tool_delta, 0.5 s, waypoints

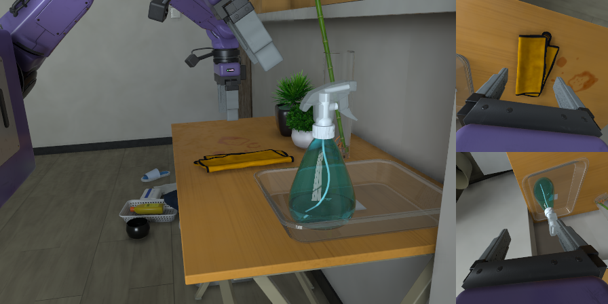R 48 45 592, 53 85 5, -8 0 100, 94. L -9 212 1015, -1 100 -1, -20 0 98, 94. Camera 353, -1 30 95, 100 4 0

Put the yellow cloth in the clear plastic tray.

R500500500 L457500548500499499500
